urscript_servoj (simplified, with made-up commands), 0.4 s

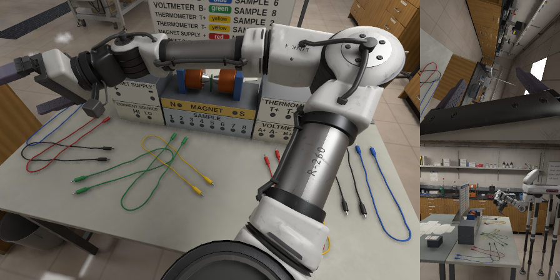R joints 28 115 -86 117 15 32 -27, 474 424 362, -50 84 -20, -52 -11 85, 110. Torso joints 607. Base. Head 12 49. Camera 247 16 596, 65 14 -75, 21 -98 0
servoj([0.4884, 2.0100, -1.5017, 2.0461, 0.2691, 0.5570, -0.4642])
rq_move(0)
set_torso([0.607])
set_base([0.000, 0.000, 0.0000])
set_head([0.2093, 0.8494])

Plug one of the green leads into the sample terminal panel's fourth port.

servoj([0.4409, 1.9559, -1.5491, 2.2058, 0.6395, 0.0214, -0.0605])
set_head([0.2113, 0.8467])
